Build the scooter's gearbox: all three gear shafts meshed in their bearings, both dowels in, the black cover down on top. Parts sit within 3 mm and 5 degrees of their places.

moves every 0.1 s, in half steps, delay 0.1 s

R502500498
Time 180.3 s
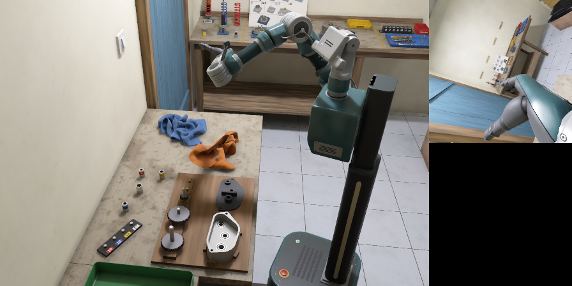C535 R493661645445486583579524556096t515488623i521606624m504606625r487607622l472604602e567632616

B498504500
B495516500
B489531500
B485544500
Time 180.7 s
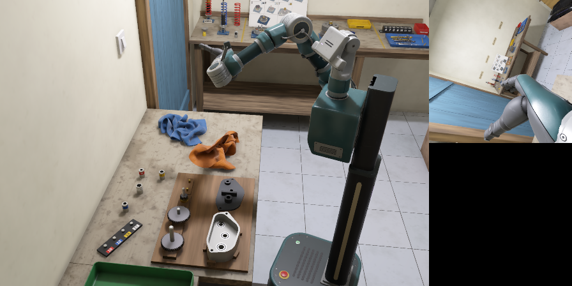C535 R493662643445487583579524556096t515488623i521606624m504606625r487607622l472604602e567632614

B482551500
B482552500
B484545500
B489532500
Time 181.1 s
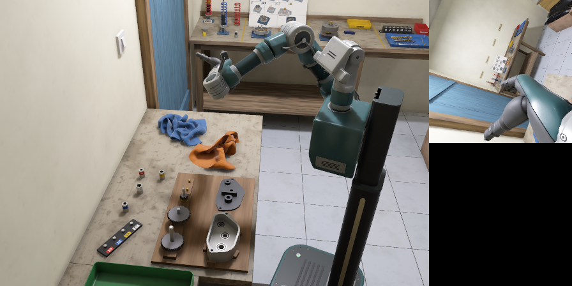C535 R491661620445486583579524556096t515488623i521606624m504606625r487607622l472604602e565632593

B495516500
hold
hold
R504498502
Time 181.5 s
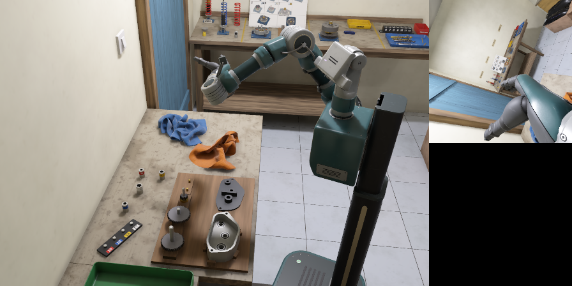C535 R490661614445486583579524556096t515488623i521606624m504606625r487607622l472604602e563632584

hold
hold
hold
hold
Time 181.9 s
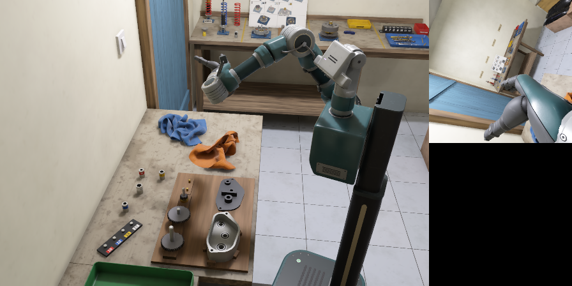C535 R490661614445486583579524556096t515488623i521606624m504606625r487607622l472604602e564632585

hold
hold
Rm500497500
Ri498500500m500480498r500487501l500497502
Ri496500500m501453483r500460494l502476507
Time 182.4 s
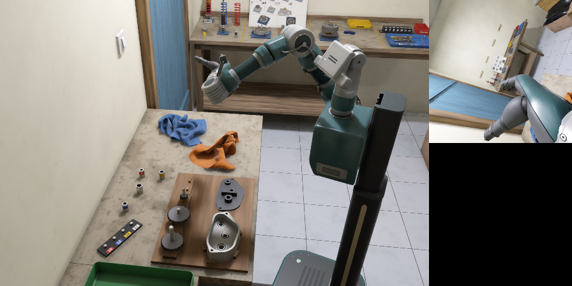C535 R490661614445486583579524556096t515488623i521606624m504606625r487607622l472604602e563632585

Ri495500500m502445459r502440468l506444494
Rm502463455r503451451l507441464
Ri498500500m501487469r502478455l504465454
Rr501496477l501493469
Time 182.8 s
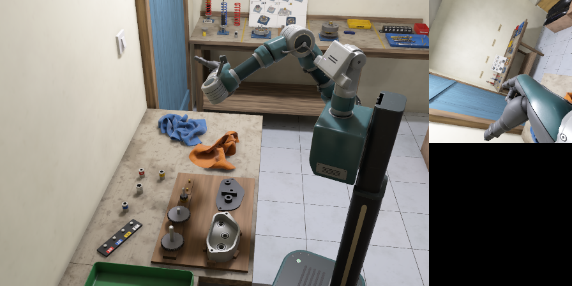C535 R490661614445486583579524556071t515488623i516604624m506544581r490541581l479540582e563632585

Rl500501487
Rt500501500i500499500r500501497l501501495
R501508490500496496500t500506502i500493502e495504507
R498520480503490492500t500511501i500488501r500500499e490508517
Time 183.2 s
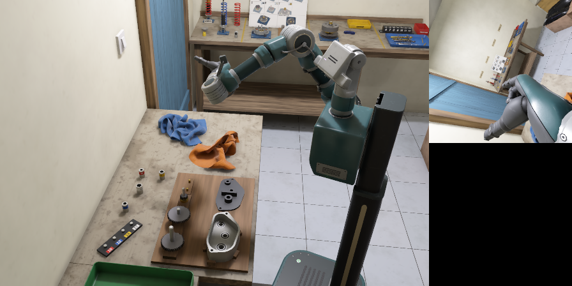C535 R490661614445486583579524556070t515489623i515604624m506544575r490540567l479539560e563632585

R494538467504482486500t500515501i500485501e481514526
R491550457506476481500i500489500e474520533
R490556448507472477500t500510500i500489500e472526533
R490556448507470477500t500511500i500489500e472526529
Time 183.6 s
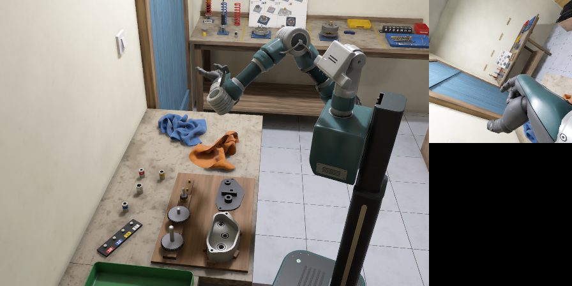C535 R488669607433491574573513567046t515504625i515587626m506544575r490540566l479539560e561635589

R490554450507470475500t500511500i500489500e475524525
R492552453507470475500t500510500i500495500e477524525
R491550457507468475500t500508500i500495500e479526528
R493546461507468475500t500500499i500496499e480526532
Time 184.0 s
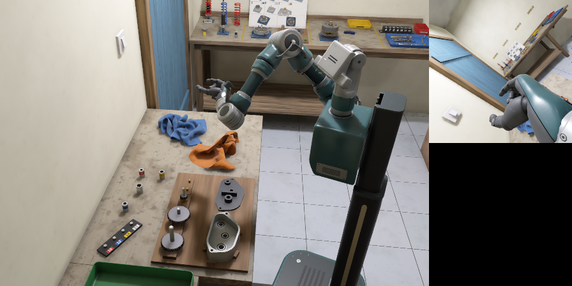C535 R485681596419501558558498581028t515517625i516576626m506544574r490540566l479539560e556639595

R492542463507468475500t500499500i500499500e482526534
R492540465507470475500t500499500i499500500e481528538
R492538467507468475500t500506499i500495499m500500499r500500499l500500499e483530542
R492536467507468475500t500503500i500498500m501500500r500501500e483534544
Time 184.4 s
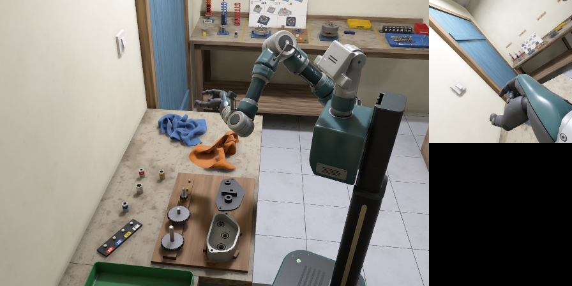C535 R482690589409514539537486592026t515518624i515574625m506544574r490540566l479539560e552645601

R492536469507468475500t500504500i500497500e484538548
R492534469507470477500t500499500i500502500r500500501e484540548
R491534471507468477500t499500500i500501500e491530539
R491534471507468475500l500500501e501512526
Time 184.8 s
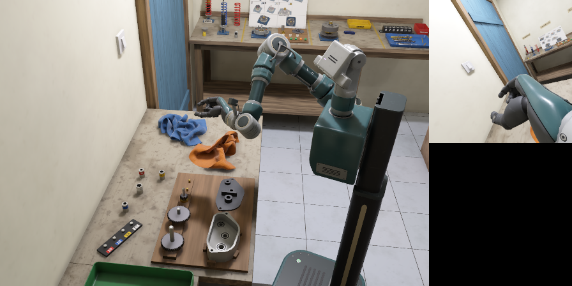C535 R480697583406527522516478596021t515522624i515571625m507544574r490541566l479539559e549652610

R489534471507468475500m499500500
R490532469507468475500
R490534469507468475500
R490534469507468475500e503510525
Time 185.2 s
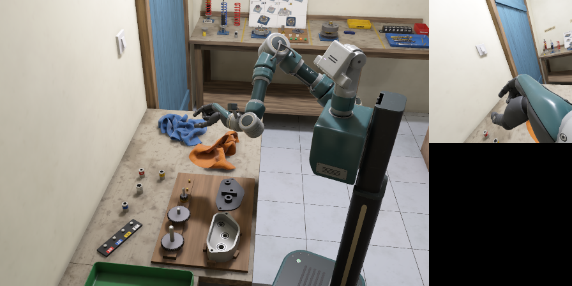C535 R478705575411545501487472595022t514521624i516573625m506544574r490540567l479539560e549653615

R488536468507468475500e501518526
R488536468507470475500e501516524
R488538468507470475500e500512516
R486540464507468475500
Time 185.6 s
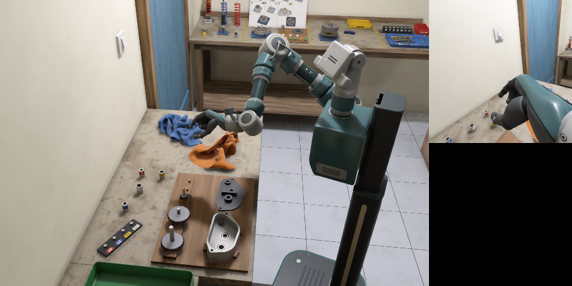C535 R475714569422560485462473588022t514521624i516573625m506544574r490540567l479539560e550655619

R484542464507468475500
R484544464507468475500
R484548462507468475500
R485550458507468475500
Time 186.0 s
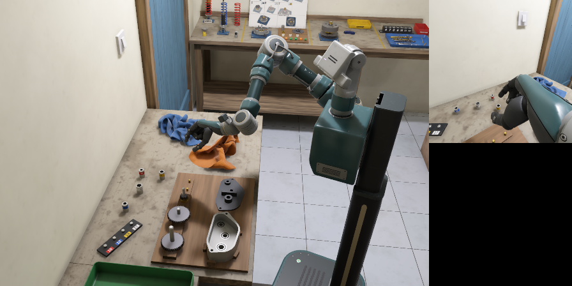C535 R473723561439574473439477576022t514521624i516573625m506544574r490540567l479539560e549658621

R483554454507468475500
R481560453507470475500
R481564453507470477500
R483564456507472479500
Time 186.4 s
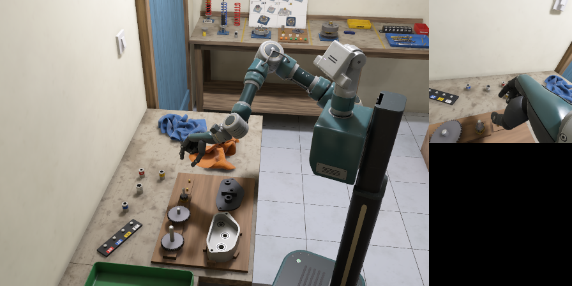C535 R469735552460585465421487560022t514521624i516573625m506544574r490540567l479539560e546663619

R488554466504478482500e476550495
R492542479504484486500e481556508
R497526492501490492500e488544513
hold
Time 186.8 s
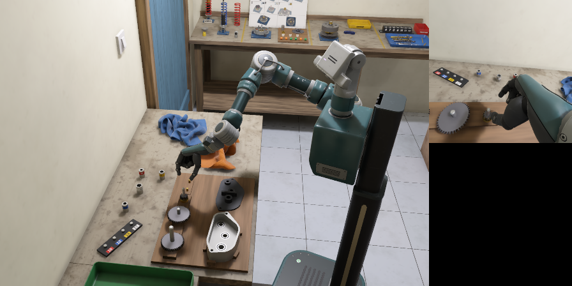C535 R467746546476590463412495547022t514521624i516573625m506544574r490540567l479539560e541672617

hold
R502498498
hold
R500502498t500504500i499497500
R501512494t500505500i499496500e494518499
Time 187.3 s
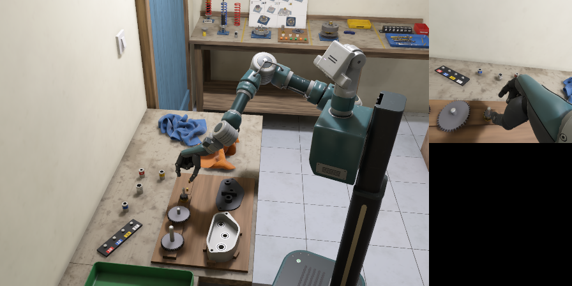C535 R467746546476590463412496546022t514521624i516573625m506544574r490540567l479539560e540674618

R499522490i500496500e490536501
R497532488t500504500i500495500e486552500
R497536488t500504500i500495500e486560500
R498538486t501500500i500499500e488566503
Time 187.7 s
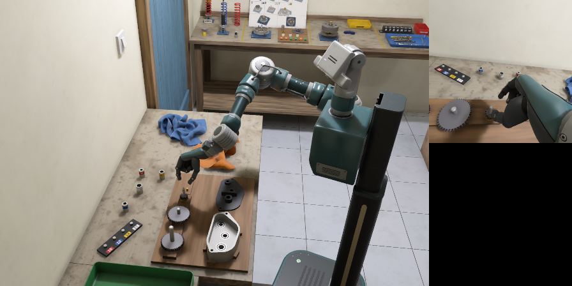C535 R467750545476590463412496546015t515526624i515569625m506543574r490540567l479539560e539680618

R495536487t501505499i501495499m500500499r500500499l500500499e490564501
R495530489t500499500i500499500m501500500e492550497
R497522492t500504499i500495499m500500499r500500499e495538495
R499512494502500500500t499501500i499499500m500500501e498530500
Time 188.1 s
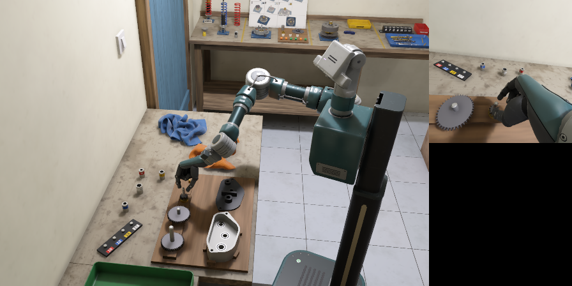C535 R466757542476590463412496547009t515530624i516564625m506543574r490540566l478539559e537691618

R500506496t500503500i500497500l500500501e498528500
Rt500502501i500498501
Rt500503501i500497501r500500501
Rt500503500i500495500
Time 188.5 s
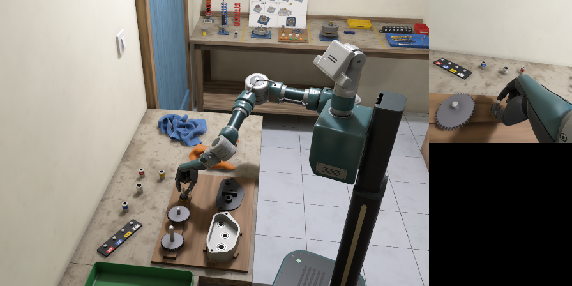C535 R465759542476590464412496546006t515532624i516562625m506543574r490540566l478539560e536696618

Rt500505500i501494500
Rt500505500i501494500
Rt500501500i500497500
Rt500506498i501493497m500500499r500500499l501500499
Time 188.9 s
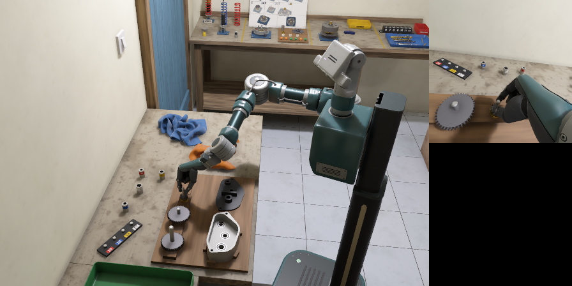C535 R465759542476590464412495546000t515535625i516557626m506543574r490540566l478539560e536696618

Rt501511496i502488495m500500497r500500497l501500497
Rt502515494i503486494
Ri502487495m500500497r500500497l501500497
R502498498t501515495i502486495m500500497r500500497l501500497
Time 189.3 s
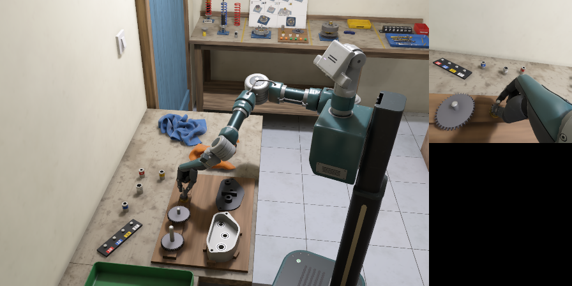C535 R465759542476590464412496547000t515536624i517555625m506544572r490540564l479539558e536696618

R504496498m500500497r500500497
Rm500500497r500500497l500500498
hold
Rt502515495m500500497r500501497l500500498
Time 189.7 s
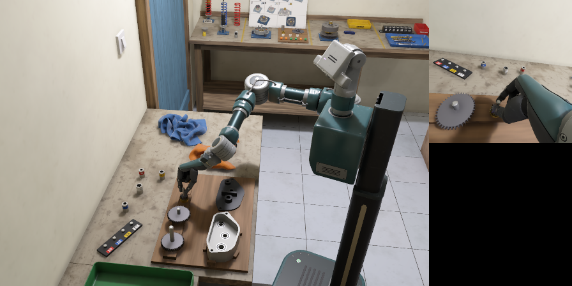C535 R466759542476590464412495546000t515536624i516556626m506544568r491540560l479539555e536696619

hold
Rm500500497l500501498
R502486498m500500497r499501498e502506504
R502466498e503506508
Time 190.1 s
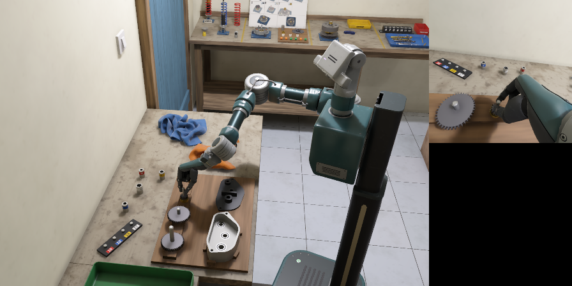C535 R466759542476590464412495546000t515536624i516556626m506544565r491541557l479540552e536696619

R511448491500498500500e503500508
R523434479500494500500m500501499r500502499l500501499e502478502
R545436461500490500500
R563442443500486500500e499474492
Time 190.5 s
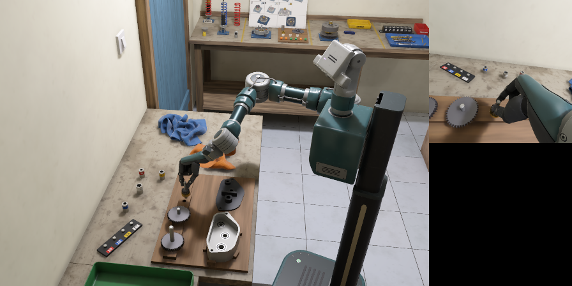C535 R468748539477590463410495544000t515536624i516556626m506545563r490542556l478541551e537695620

R579456429500482500500e495506489
R582466423500480500500
R584482421500478500500
R586498422500480500500
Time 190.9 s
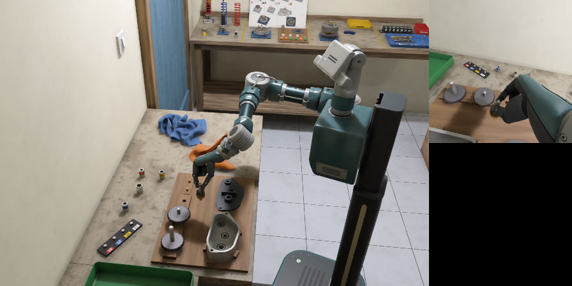C535 R484740525482590460406495533000t515536624i516556626m506545563r490543556l478541551e536693617

R579518431500482498500e488516462
R563534443500486498500e488552468
R540542465498490500500
R522540481498494500500e499556494
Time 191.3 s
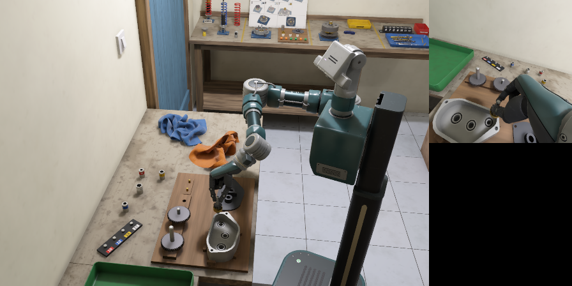C535 R498744512487590459402496522000t515536624i516556626m506545563r490543556l478541551e534696610

R509528493t503514495e500540496
R504512497500498500500e502528502
Re502508504
R502498500
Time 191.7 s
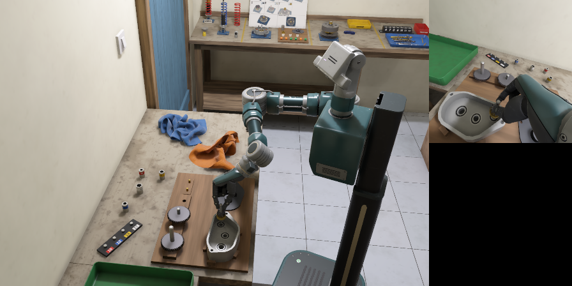C535 R500749510488590458402496519000t516536624i516556626m506545563r490543556l478541551e533705608

hold
hold
hold
hold
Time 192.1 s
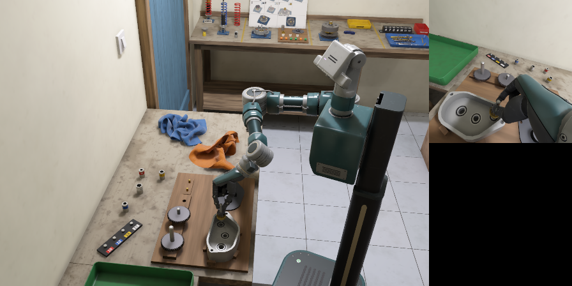C535 R500749510488590458402496519000t516536624i516556626m506545563r490543556l478541551e534705608

hold
R500500502
R500504502
R500508502
R500510500502500502500e502516502
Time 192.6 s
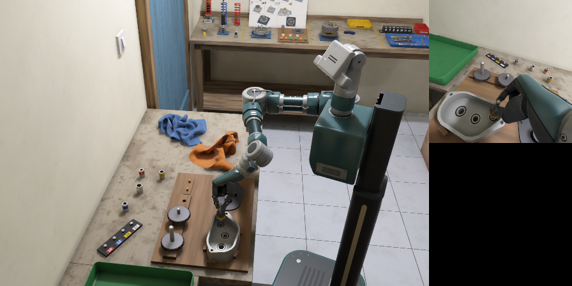C535 R499749511488590458402496519000t516536624i516556626m506545563r490543556l478541551e534705609

R500510500e502526498
R502510498e504534502
R502510498e504530502
R502510500e502516498
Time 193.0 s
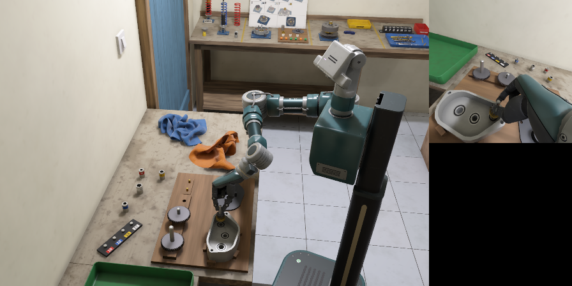C535 R499752511487590459402495519000t516536624i516556626m506545563r490543556l478541551e534710609

R502510500
R502510500
R502510498
R502512500e504520500
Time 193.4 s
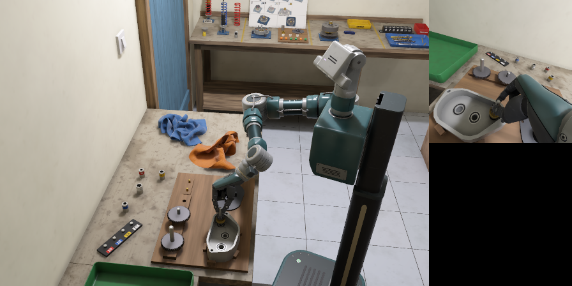C535 R499754511487590459402495519000t516536624i516556626m506545563r490543556l478541551e534712609

R502512498e506530501
R502512500t500510497i502490496e508534503
R502510500t498495501i499504501m500499503r500499502l500500502e506526501
R502512500t499500502i500500501m500499512r500497510l501498509
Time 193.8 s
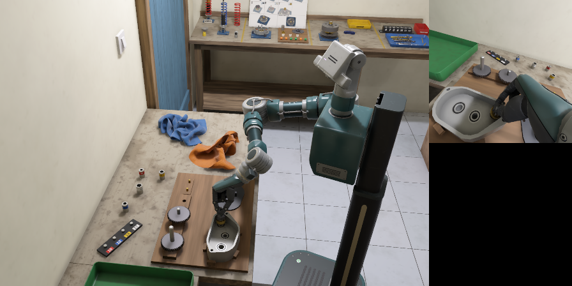C535 R499757511487590459402495519000t517541623i517551624m506545563r490543556l478541551e535717608

R502510500t499499500m500499511
R500506500t500505498i501494498m500500505r500499505l501499504
Ri501496498m500500497r500501498l500500498
Rt500506499i501496498m500500497r500500497
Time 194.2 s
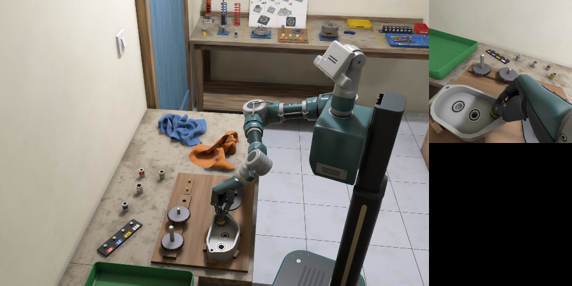C535 R499759511487590459402495519000t516539624i517551625m506543573r490540565l479539559e536719609

Rm500500497r500500497l500500497
Ri500496499m500500497
Rt500502499i500498499m500500498
Rt499495500i499507501m500500502r500500502l501500502
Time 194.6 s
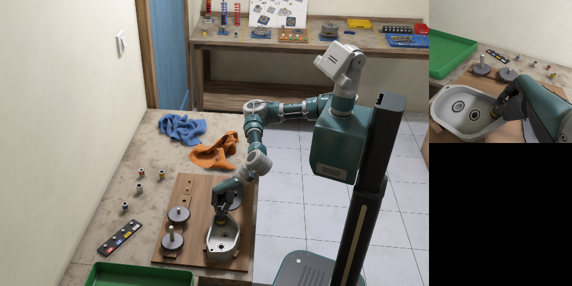C535 R499759511487590459402495519000t516541624i517550624m507544570r490540561l479539556e536719609

Rt499489501i498514501m500500506r500499503l500500502
Rt499488501i498514501r500500502
Rt499491500m500500502r500500502l500500502
Rt500496500m500500501r500500502
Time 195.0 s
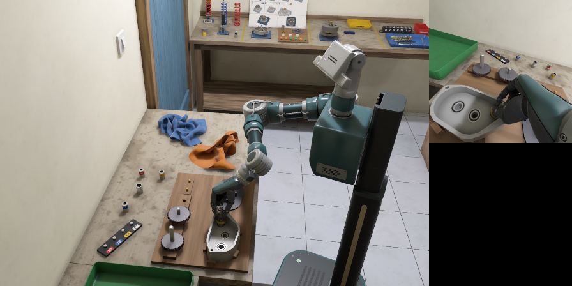C535 R499759511487590459402495519006t515531625i515562625m507543573r490540563l479539557e536719609

Rt500499500l500500502
Ri500501500r500501501
R502500498
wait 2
R503496504t500501500
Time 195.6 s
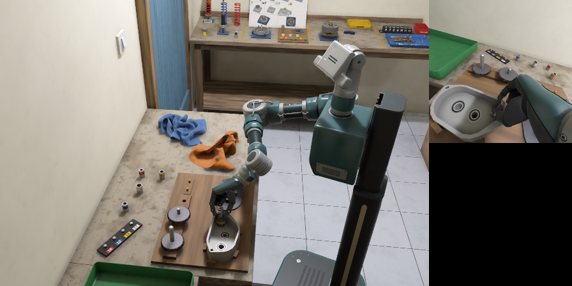C535 R499759511487590459402495519012t515528625i515566625m507543574r490541566l478539559e536719609

R505492509t500502500i500499500
R507490511t500506499i500495499m500500499
R505492509t500503500i500497500m499500500
R503496506t500504500i500496500
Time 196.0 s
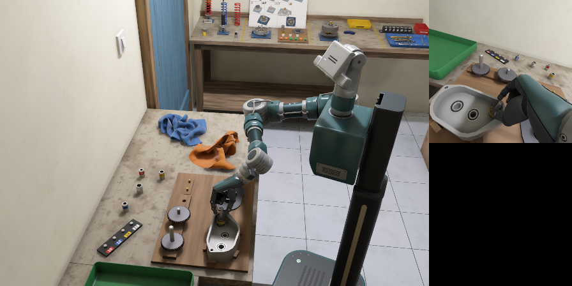C535 R500758512487590459402495519009t515530624i515564625m507543574r490541566l478539559e536719610

Rt500503500i500497500
R502498500t500504500i501495500
Rt500504500i501496500
Rt500504500i501496500
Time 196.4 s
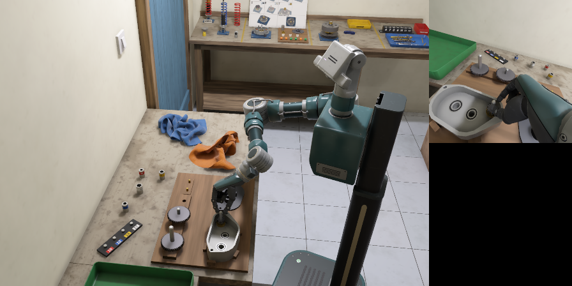C535 R500757513487590459402495519002t515534624i516559625m506543574r490541566l478539559e536718611

Rt500504500i500496500
Rt500504500i500496500
Rt500504500i500495500
Rt500501499i500498499
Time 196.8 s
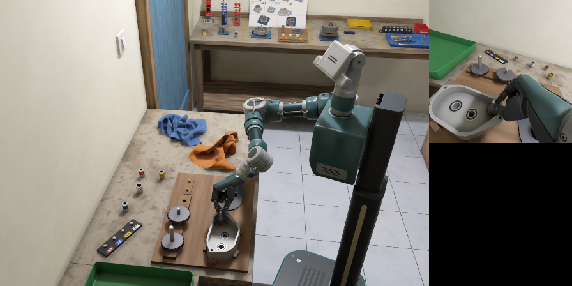C535 R500757513487590459402495519000t515539624i516554626m506543574r490541566l478539559e536718611

Rt500508497i501492497m501500499r500500499l501500499
Rt501514496i502486495m501500497r500500497l501500497
R504492500t501514496i502489496
R504474502t501508498i501497499m500500497r500500497l500500497
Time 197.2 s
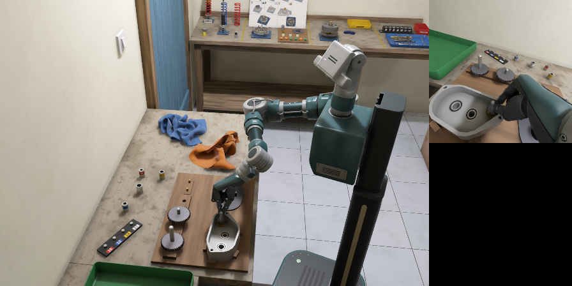C535 R500757513487590459402495519000t515540625i517549625m506544573r490541564l479539558e536718611

R498456500t501505499i500499500l500500499
R487446494500502500500t501495500i499509501m500500501r500500501l500500501
R468442484t500485500i498519501m500500503l500500503e488452484
R445442471t500481499i498523500m500500504r499501503l500500503e485436474
